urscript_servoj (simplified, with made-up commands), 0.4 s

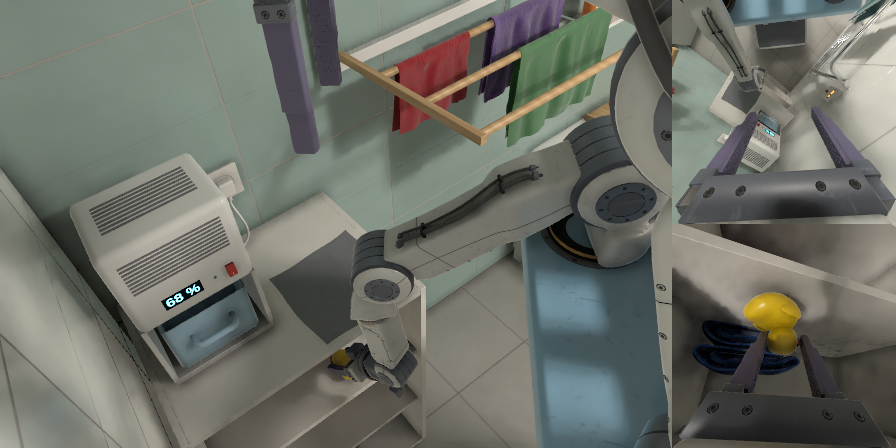R joints -5 115 73 34 -52 7, 697 -253 670, 59 -38 -71, 54 84 0, 47. L joints -33 9 59 0 112 33, 567 1 1526, 0 0 -100, 0 100 0, 80. Torso joints 908. Camera 465 331 1737, 22 -67 -71, -98 -18 -12
right: servoj([-0.0929, 2.0128, 1.2752, 0.5911, -0.9026, 0.1144])
right: rq_move(105)
left: servoj([-0.5698, 0.1504, 1.0363, 0.0002, 1.9547, 0.5694])
left: rq_move(0)
set_torso([0.908])

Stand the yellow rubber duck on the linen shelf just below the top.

right: servoj([-0.0792, 2.0457, 1.2154, 0.5903, -0.8820, 0.0942])
right: rq_move(114)
left: servoj([-0.5701, 0.1518, 1.0346, -0.0001, 1.9556, 0.5695])
